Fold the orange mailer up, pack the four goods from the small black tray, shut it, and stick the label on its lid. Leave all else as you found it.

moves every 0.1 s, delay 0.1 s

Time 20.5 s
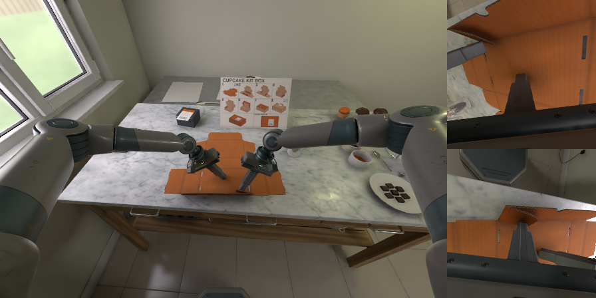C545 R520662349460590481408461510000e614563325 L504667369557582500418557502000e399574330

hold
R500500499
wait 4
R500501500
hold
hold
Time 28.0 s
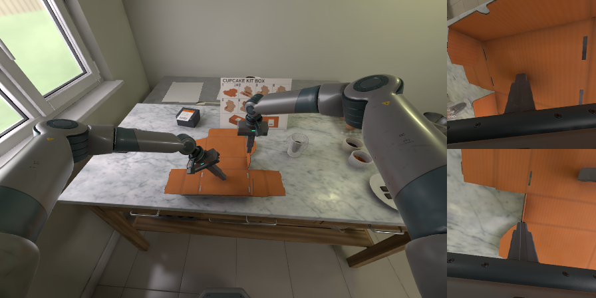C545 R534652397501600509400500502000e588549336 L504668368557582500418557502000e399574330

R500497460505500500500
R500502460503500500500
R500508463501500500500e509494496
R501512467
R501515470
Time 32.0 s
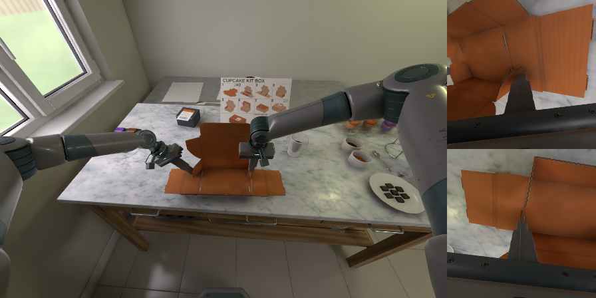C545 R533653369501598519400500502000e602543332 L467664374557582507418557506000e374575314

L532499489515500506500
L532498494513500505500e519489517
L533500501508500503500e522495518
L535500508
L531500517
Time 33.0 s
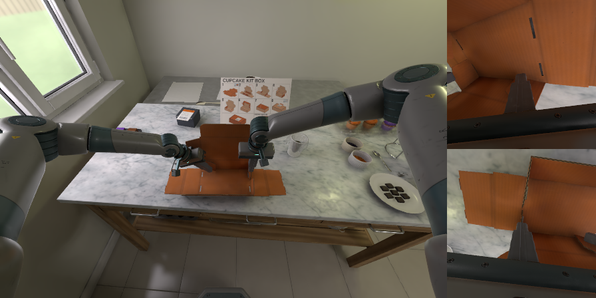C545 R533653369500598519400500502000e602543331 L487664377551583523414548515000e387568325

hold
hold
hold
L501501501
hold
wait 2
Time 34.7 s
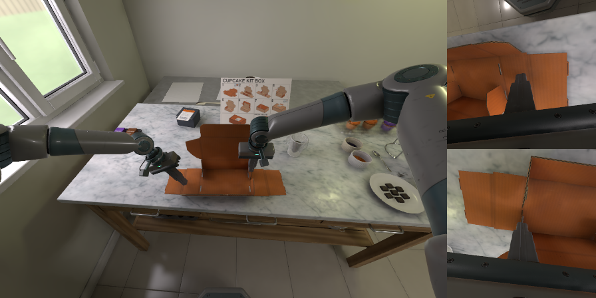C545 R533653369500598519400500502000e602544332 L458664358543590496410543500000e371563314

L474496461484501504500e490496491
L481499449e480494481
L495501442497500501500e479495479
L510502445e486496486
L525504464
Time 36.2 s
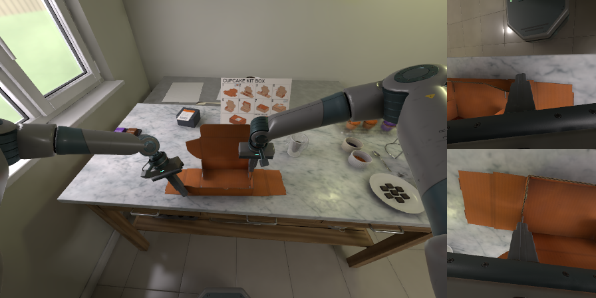C545 R533653369500598519400500502000e602544332 L462664346540589479408539493000e374563316

L529491533
L535494524e533501523
L537496514e530499520
L535498504e527499517
L532500496e522501513
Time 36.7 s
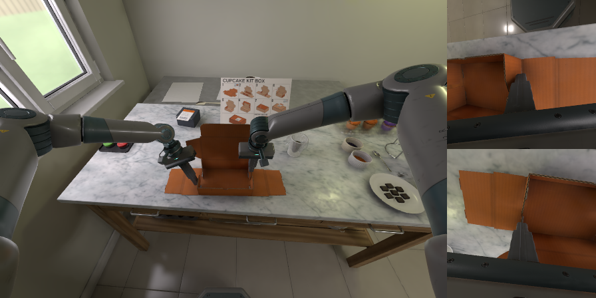C545 R533652369500598519400500502000e602543332 L474661357539590479408539493000e386563325

L528501490e516501509
L524503485e513503507
L519504483e508503504
L515504483e506501503
L509503487
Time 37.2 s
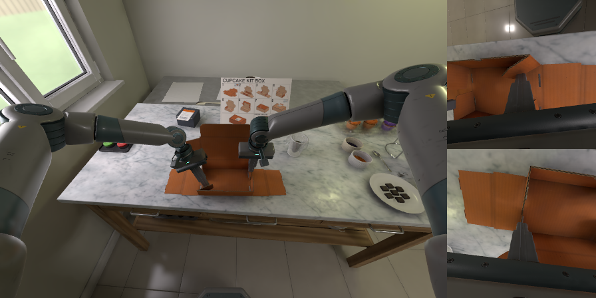C545 R533653369500598519400500502000e602544331 L485662352539590480408539493000e392563329

hold
hold
hold
hold
L499499502
L492491512501503501500
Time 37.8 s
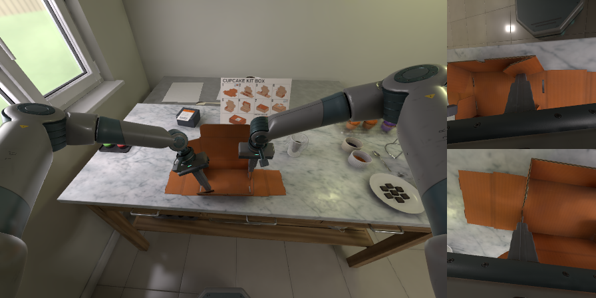C545 R533653369500598519400500502000e602544332 L486663350540590480408539493000e393563329

L485482521503506502500
L486472516505511505500
L492466503507515507500
L498462493509518508500e510462505
L500463490509518508500
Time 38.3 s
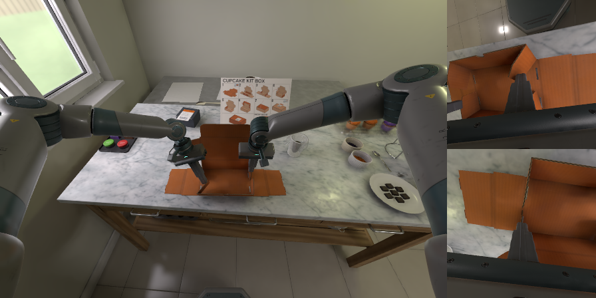C545 R533653369500598519400500502000e602544331 L482655355533592480406535506000e393557329

L500474492506513506500
hold
hold
L500500500
hold
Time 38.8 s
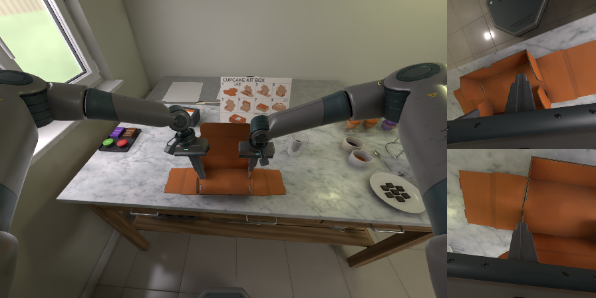C545 R532652369500598519400500502000e602543331 L481643352523596484407526524000e395545330

hold
hold
hold
L502499497503506503540
L503499494506513506540
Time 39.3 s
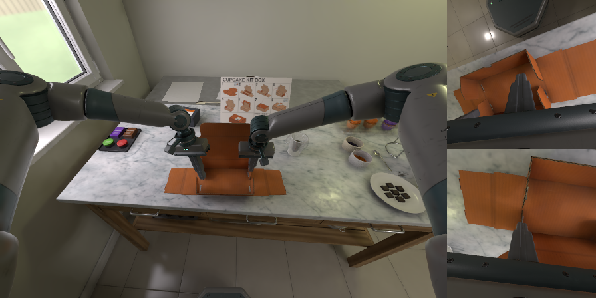C545 R533652369500598519400500502000e602543331 L481644352523596483407527524000e395545330

L504499492509517509540
L504499492510518510540
L504499492510518509540
L504499492510518509540
L504499493510518509533e528484508
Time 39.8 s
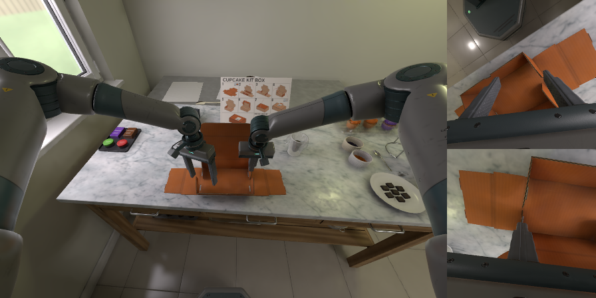C545 R532652369500598519400500502000e602543331 L483643349509599492413512548095e403540333

L504499493510518510500
L505498493510518510500
L505500493509518510500
L505503494510517509500
R503510498 L504507495510516509500
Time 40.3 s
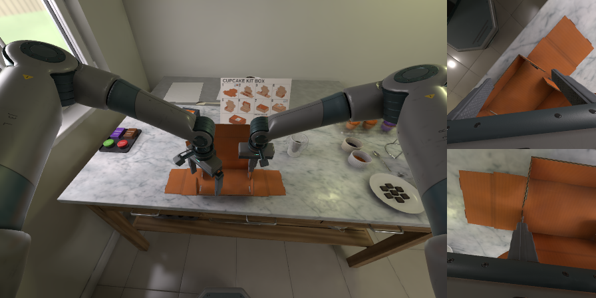C545 R532653369500598519400500502000e602544332 L484644346494600507429491570128e415534336

L502517498508512507500
L502524503505507505500
L501522511501502502500e510514504
R503510498 L501513519498500499500e500508501
L501505524496500497500e490505499
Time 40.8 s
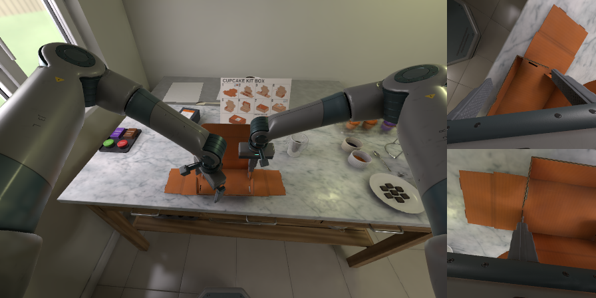C545 R532653369500598519400500502000e602544332 L485651346487597518443477579128e425537339

L501502524494500495500e487507499
L501504521495500495500e489511500
L500508516496500496500
L501513508
L501515502
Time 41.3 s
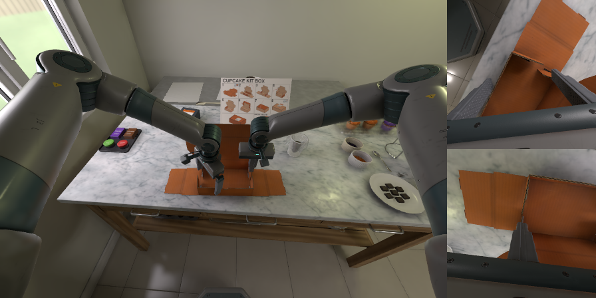C545 R533653369500598519400500502000e602544331 L486654356492599511442486580128e421540338

L501514499499500500500
hold
hold
L500511499
hold
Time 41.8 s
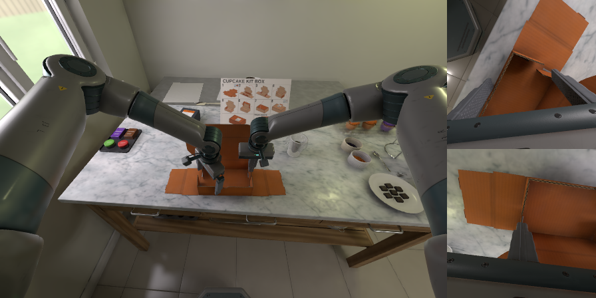C545 R532653370500598519400499502000e602544333 L486656357491599514442484580128e422542340

R504509498
R504500498
R507491497
R520484496496500499500
R534480496494500500500
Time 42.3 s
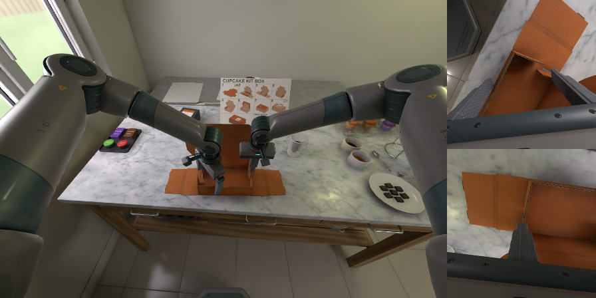C545 R534652369500598518400500502000e602544332 L486656357490599514441483579127e423541339

R549488493491500500500e539493480
R555496492490500501500e539499479
R557505493490500500500e537504479
R554510494492501500500e532508481
R549515495494500500500e527509483
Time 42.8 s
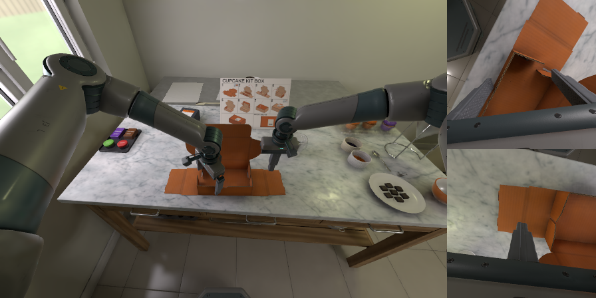C545 R556648366500600505400500502000e618541323 L485655357490599514442483579128e422541339

R544519496496500500500e522512486
R539522497497500499500e522520486
R536524499e522526485
R535525500e521528485
R532525500e516521487
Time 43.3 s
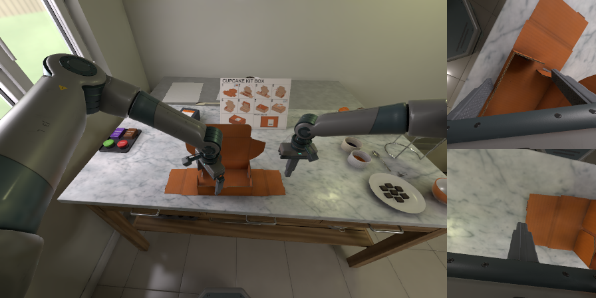C545 R575657365500600500400500502000e629547316 L485655357490599514442483579128e422541339

R522517500e510512492
Re504507497
R502501501
R499501500500500500500
hold
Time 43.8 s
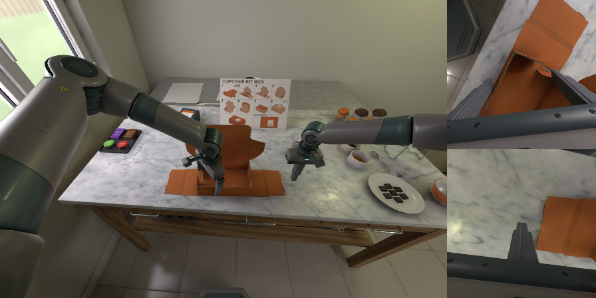C545 R582664364500600500400500502000e634554312 L485657357490599514442483579128e422542339

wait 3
R498499501
hold
R498499501
hold
hold
R498505502500500500540
R498511502500499500540
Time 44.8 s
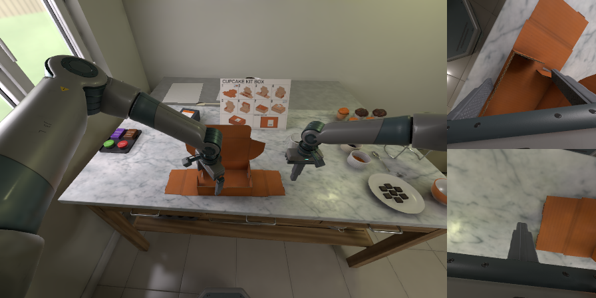C545 R582664365500600500400500502000e634554312 L485657357490599514442483579127e422542339

R497514502500499500540
R497514501500499500518
R497511501
R496507500
R493503500
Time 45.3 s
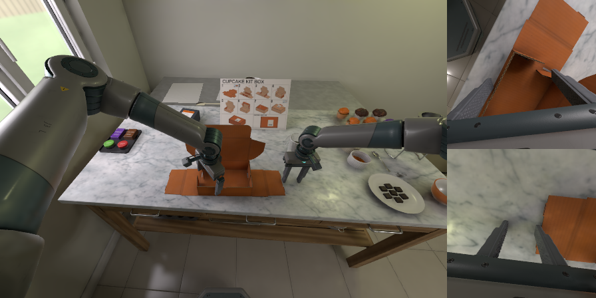C545 R581670365500600500400500501058e632558314 L485657357490599514442483580127e422542339

R490501500
R491500500
R492499500
R493496500
R494492500
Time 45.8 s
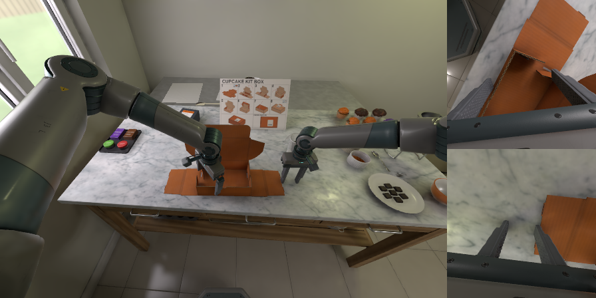C545 R579670365501600500400501501056e630558315 L485657357490599514442483579128e422542339

R493488500500500505500
R491486500500500509500
R489486500500500515500
R487487500500500520500e521505480
R485489500500500523500
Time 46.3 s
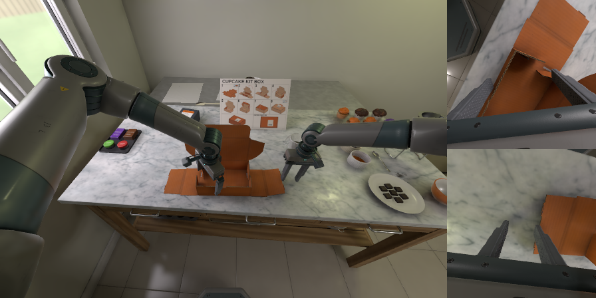C545 R578665365490599500401490501056e634558311 L485657357490598514442483579128e422542339

R482490500501500524500
R479490500501500524500
R475492501501500524500
R467497501500500523500
R459501500500500521500
